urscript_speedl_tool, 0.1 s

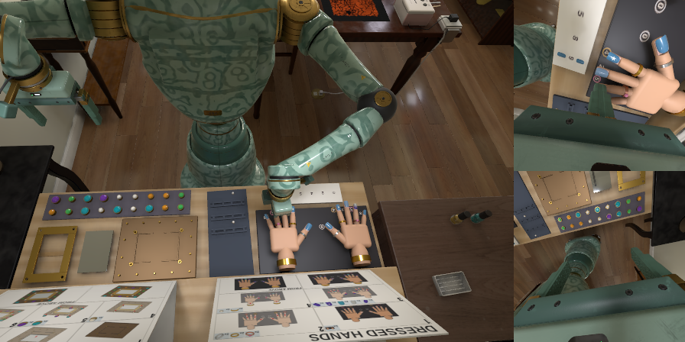R -391 540 408, 1 100 1, -100 1 -6, 110. L 99 832 319, 0 100 0, 18 0 -98, 0. Base. Camera 1682, 5 88 47, 100 -5 0

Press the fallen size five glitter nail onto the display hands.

speedl(in_tool([0.000, 0.000, 0.000, 0.00, 0.00, 0.00]), a=5) # right
rq_move(0) # right
speedl(in_tool([0.021, -0.005, -0.030, 0.00, 0.00, 0.00]), a=5) # left
rq_move(254) # left
set_base([0.000, 0.000, 0.00])
